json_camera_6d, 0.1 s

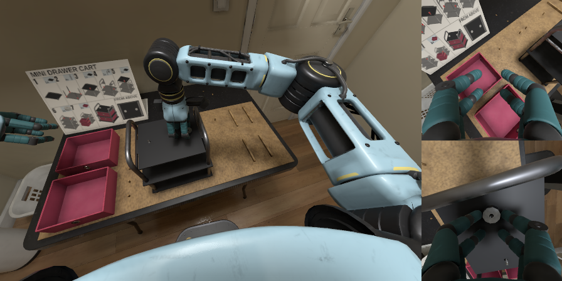R -96 -33 467, 0 58 82, 3 82 -58, 30, tips 18 -23 131, 19 23 131, -19 19 130, -19 -19 130. L -480 -30 404, 23 4 97, 91 33 -23, 30, tips 19 22 131, 19 -24 131, -19 -23 131, -19 22 131. Base. Camera 591, 0 -58 -82
{"right": {"position": [-0.096, -0.033, 0.467], "rotation": [1.000, -0.023, 0.021, 0.031, 0.817, -0.575], "gripper": 0.030, "thumb": [0.018, -0.023, 0.131], "index": [0.019, 0.023, 0.131], "middle": [-0.019, 0.019, 0.130], "ring": [-0.019, -0.019, 0.130]}, "left": {"position": [-0.480, -0.030, 0.404], "rotation": [0.335, -0.941, -0.039, 0.913, 0.335, -0.232], "gripper": 0.030, "thumb": [0.019, 0.022, 0.131], "index": [0.019, -0.024, 0.131], "middle": [-0.019, -0.023, 0.131], "ring": [-0.019, 0.022, 0.131]}, "base": [0.000, 0.000, 0.000]}

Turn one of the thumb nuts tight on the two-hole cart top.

{"right": {"position": [-0.091, -0.024, 0.460], "rotation": [0.767, -0.522, 0.372, 0.641, 0.628, -0.441], "gripper": 0.033, "thumb": [0.018, -0.025, 0.131], "index": [0.019, 0.025, 0.132], "middle": [-0.019, 0.023, 0.130], "ring": [-0.019, -0.023, 0.130]}, "left": {"position": [-0.480, -0.030, 0.404], "rotation": [0.335, -0.941, -0.038, 0.913, 0.335, -0.232], "gripper": 0.030, "thumb": [0.019, 0.023, 0.131], "index": [0.019, -0.023, 0.132], "middle": [-0.019, -0.024, 0.131], "ring": [-0.019, 0.023, 0.131]}, "base": [0.000, 0.000, 0.000]}
